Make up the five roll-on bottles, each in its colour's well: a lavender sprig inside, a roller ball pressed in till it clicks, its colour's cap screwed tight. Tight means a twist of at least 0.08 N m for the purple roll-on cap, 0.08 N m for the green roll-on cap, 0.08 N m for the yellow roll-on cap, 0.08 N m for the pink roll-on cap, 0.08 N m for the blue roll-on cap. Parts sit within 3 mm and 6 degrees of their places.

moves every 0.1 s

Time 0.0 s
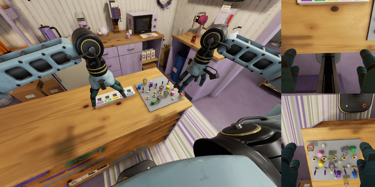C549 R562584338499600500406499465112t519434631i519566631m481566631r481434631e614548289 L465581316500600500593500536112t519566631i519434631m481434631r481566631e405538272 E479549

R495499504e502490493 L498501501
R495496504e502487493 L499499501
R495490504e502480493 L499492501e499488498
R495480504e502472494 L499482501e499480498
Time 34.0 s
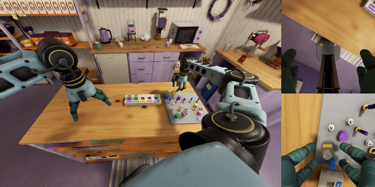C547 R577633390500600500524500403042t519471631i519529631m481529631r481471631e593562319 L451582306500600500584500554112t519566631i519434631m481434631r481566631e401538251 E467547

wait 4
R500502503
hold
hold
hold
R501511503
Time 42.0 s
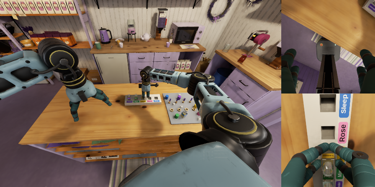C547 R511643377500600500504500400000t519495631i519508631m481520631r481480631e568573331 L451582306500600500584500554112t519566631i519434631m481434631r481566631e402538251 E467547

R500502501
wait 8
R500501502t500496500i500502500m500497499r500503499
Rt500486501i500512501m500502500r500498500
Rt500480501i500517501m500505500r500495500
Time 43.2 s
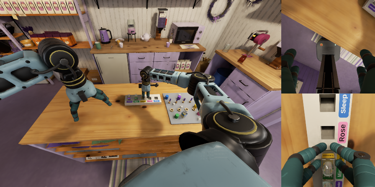C547 R511643377500600500504500400011t519487631i519514631m481521631r481478631e568573331 L451582306500600500584500554112t519566631i519434631m481434631r481566631e402538251 E467547

Rt500483500i500515500m500505500r500495500
hold
Rt500497500
Ri500501500
Rt500501500
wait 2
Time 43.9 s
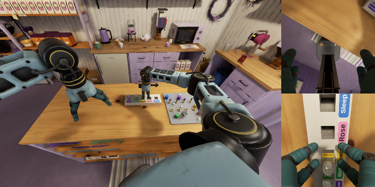C547 R511643377500600500504500400035t519474631i519526631m481526631r481474631e568573331 L451582306500600500584500554112t519566631i519434631m481434631r481566631e402538251 E467547

R500491501
R502480501t500496500i500504500m500503500r500497500
R510467498
R521461493t500497500i500503500
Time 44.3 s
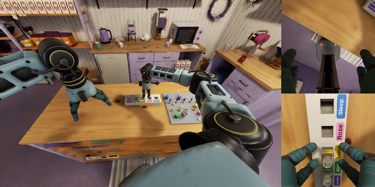C547 R512636377500600500504500400041t519471631i519528631m481528631r481472631e570571331 L451582306500600500584500554112t519566631i519434631m481434631r481566631e402538251 E467547

R538465486500501500500
R552474480
R563484477
R567491475499501500500
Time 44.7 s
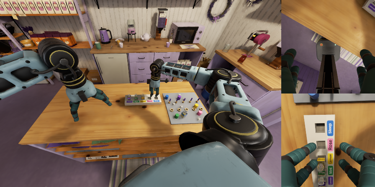C547 R527627371500600501503501400042t519471631i519529631m481528631r481471631e585565326 L451582306500600500584500554112t519566631i519434631m481434631r481566631e402538251 E467547

R569496473
R569498473499502499500
R569500473
R570501473
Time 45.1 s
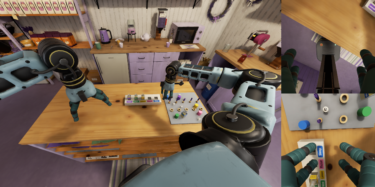C547 R546626363500600501501501400042t519471631i519529631m481528631r481471631e600557313 L451582306500600500584500554112t519566631i519434631m481434631r481566631e402538251 E467547

R570502473498501500500
R570503473498501500500e529471447
R569504473499501500500e524474446
R569505473499502500500
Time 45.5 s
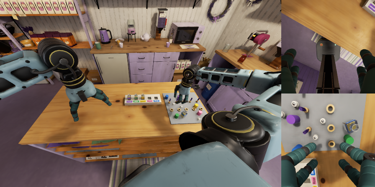C547 R570626353500600500500500400042t519471631i519529631m481528631r481471631e610548297 L451582306500600500584500554112t519566631i519434631m481434631r481566631e402538251 E467547

R569505473
R569506473
R569506474500501499500e508482452
R569507474500501499500
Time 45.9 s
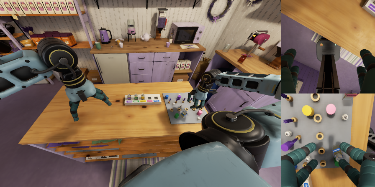C547 R592627345500600500499500400042t519471631i519529631m481528631r481471631e614541283 L451582306500600500584500554112t519566631i519434631m481434631r481566631e402538251 E467547

R569508474500502499500
R568509474
R567510474
R564511476e500497473
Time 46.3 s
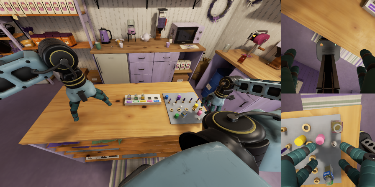C547 R613630336500600500497500400042t519471631i519529631m481528631r481471631e615538272 L451582306500600500584500554112t519566631i519434631m481434631r481566631e402538251 E467547

R554513480499501499500e501502479
R542513485
R526510491
R514506496500501500500
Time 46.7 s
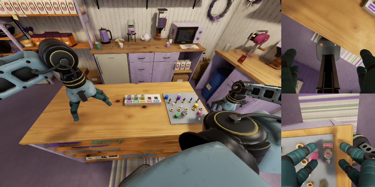C547 R625633331500600500496500400042t519471631i519529631m481528631r481471631e615540268 L451582306500600500584500554112t519566631i519434631m481434631r481566631e401538252 E467547

hold
hold
hold
hold
R500511503500499499500t500502499i500496499m500496499r500504499
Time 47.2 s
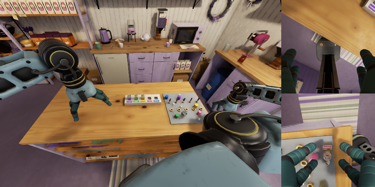C547 R626633330500600500496500400042t519471631i519529631m481528631r481471631e615540268 L451582306500600500584500554112t519566631i519434631m481434631r481566631e401538252 E467547

R500519503t500508498i500488497m500488497r500512497
R500526503t500503499i500495499m500495499r500505499
R500527503t500507499i500490498m500489498r500511498
R500524502t500502501i500498501m500498501r500502501
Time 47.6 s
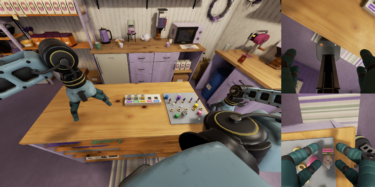C547 R626639331501600500497500400028t519477630i519521629m481520630r481479630e616542271 L451582306500600500584500554112t519566631i519434631m481434631r481566631e402538251 E467547

R501519502t500502501m500498501r500502501
Rt500502502i500499502m500499502r500501502
R501510501t500503501i500498501m500503501r500497501
R501509502499499500500t500504500i500497501
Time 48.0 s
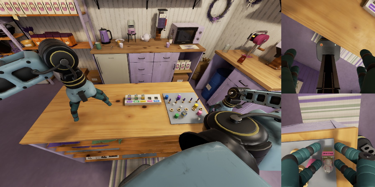C547 R626643331500600500496500400022t519480631i519518631m481520631r481479631e616543273 L451582307500600500584500554112t519566631i519434631m481434631r481566631e402538252 E467547

Rt500506500i500496500m500501500
Rt500506500i500495500
Rt500505500i500495500
Rt500506500i500495500
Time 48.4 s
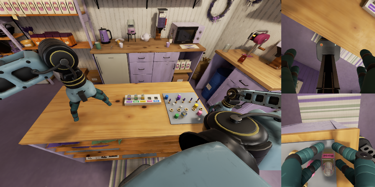C547 R626644331500600500497500400011t519487631i519514631m481522631r481478631e616543273 L451582306500600500584500554112t519566631i519434631m481434631r481566631e401538251 E467547

Rt500506500i500495500
Rt500505500i500495500
Rt500506500i500495500
Ri500495500
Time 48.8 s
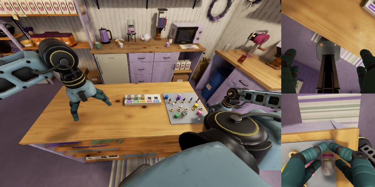C547 R626644331500600500497500400000t519493631i519508631m481522631r481478631e616544273 L451582306500600500584500554112t519566631i519434631m481434631r481566631e401538251 E467547

Rt500504498i500494497m500493498r500507498
Rt500502498i500496498m500494499r500506499
Rm500495499r500505499
Ri500497498r500504499
hold
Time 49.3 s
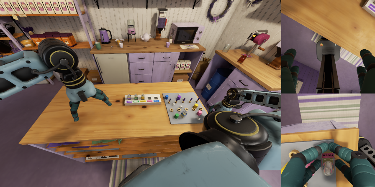C547 R626644331501600500497500400000t519494631i519507631m481520631r481479631e616544273 L451582306500600500584500554112t519566631i519434631m481434631r481566631e401538251 E467547

hold
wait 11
R500492501
R498482502
R489469507e498487483
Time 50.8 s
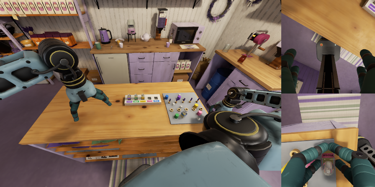C547 R626642331500600500497500400000t519494631i519507630m481520631r481479631e615543272 L451582306500600500584500554112t519566631i519434631m481434631r481566631e401538251 E467547

R476462513e497485486
R461464520500499500500e497487495
R449471526e498492504
R441481530
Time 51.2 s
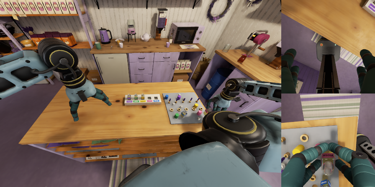C547 R616630336501600500498500400000t519494631i519507630m481520631r481479631e615539271 L451582306500600500584500554112t519566631i519434631m481434631r481566631e402538252 E467547

R437488532
R436493532500499501500
R435496531
R434498531500498501500
